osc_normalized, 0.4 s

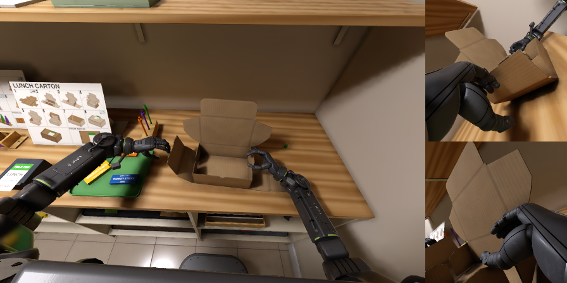R 495 -130 87, 3 99 -11, 92 1 39, 31, tips 14 17 104, 18 60 105, 4 62 106, -5 67 104, -33 105 70. L 493 232 98, 13 -52 -85, -25 81 -53, 49, tips 13 -8 104, 18 -71 105, 3 -70 105, -11 -71 102, -23 -73 92. Base. Head 3 50. Camera 129 6 631, 64 3 -77, 5 -100 0

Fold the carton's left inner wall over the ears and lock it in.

[-0.013, -0.001, 0.004, 0.001, 0.083, 0.002, -0.08, 0.000, 0.000, 0.000, 0.000, 0.000, 0.000, 0.000, 0.000, 0.000, 0.000, 0.000, 0.000, 0.000, 0.000, 0.000, 0.000, 0.000, 0.000, 0.000, 0.000, 0.000, -0.24, 0.000, 0.000, 0.000, 0.000, 0.000, 0.000, 0.000, 0.000, 0.000, 0.000, 0.000, 0.000, 0.000, 0.000, 0.000, 0.000, 0.000, 0.000, 0.000, 0.000]
